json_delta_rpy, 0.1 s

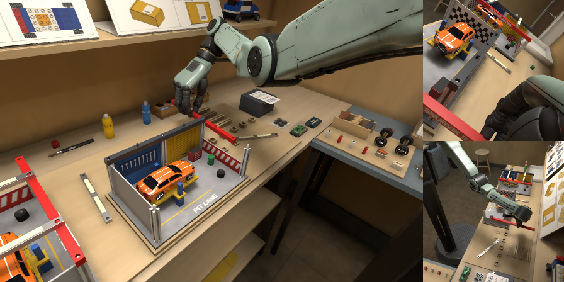R 349 -559 916, 0 0 -100, 74 68 0, 8, tips 20 42 149, 31 70 149, 8 69 150, -14 52 67. Base. Camera 326 148 1292, -6 -82 -57, -100 2 8

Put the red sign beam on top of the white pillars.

{"arm": {"position": {"x": 0.1, "y": -0.1, "z": 9.1}, "grip": 0.00}}
